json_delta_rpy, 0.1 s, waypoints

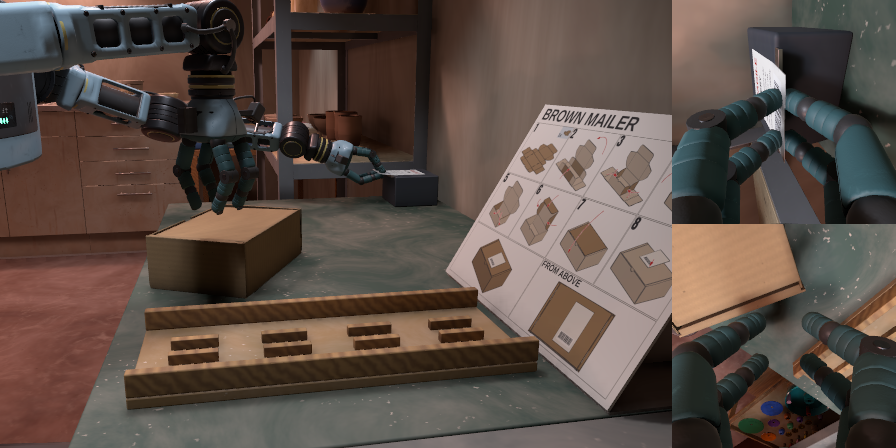R 492 -245 146, 0 0 -100, 78 -63 0, 25, tips 19 -21 131, 19 21 131, -19 21 131, -19 -21 131. L 787 419 79, 92 12 -37, -37 -5 -93, 0, tips 18 4 131, 19 -8 130, -19 -8 130, -19 5 130. Base. Camera 614 -1046 306, 5 97 -24, 100 -5 0

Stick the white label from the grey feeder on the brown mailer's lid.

{"right": {"position": {"x": -0.4, "y": -0.1, "z": -0.2}, "rotation": {"roll": 0.2, "pitch": -0.1, "yaw": 0.3}, "grip": 0.23, "thumb": {"thumb_x": 0.0, "thumb_y": -0.2, "thumb_z": 0.1}, "index": {"index_x": 0.0, "index_y": 0.4, "index_z": 0.1}, "middle": {"middle_x": 0.0, "middle_y": 0.4, "middle_z": 0.1}, "ring": {"ring_x": 0.0, "ring_y": 0.2, "ring_z": 0.1}}, "left": {"position": {"x": 0.0, "y": 0.2, "z": -0.7}, "rotation": {"roll": 0.0, "pitch": 0.1, "yaw": 0.0}, "thumb": {"thumb_x": 0.0, "thumb_y": -11.8, "thumb_z": -6.3}, "index": {"index_x": 0.0, "index_y": 18.2, "index_z": -9.4}, "middle": {"middle_x": 0.0, "middle_y": 18.2, "middle_z": -9.4}, "ring": {"ring_x": 0.0, "ring_y": -16.6, "ring_z": -9.2}}, "base": {"forward": 0.1, "left": 0.1, "turn_left": 0.0}}
